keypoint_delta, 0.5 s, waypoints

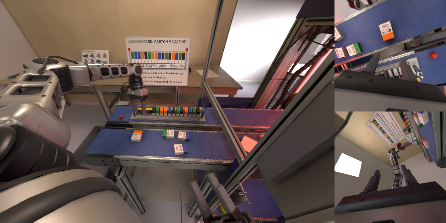R 90 317 111, -41 -26 88, -47 88 4, 57. L -149 369 478, 3 96 -28, -81 19 56, 56. Base. Head 36 38. Camera 1372, 0 61 79, 100 0 0

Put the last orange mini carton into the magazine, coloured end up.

R500500500 L504560490465440377494469449 B500500500 E500500
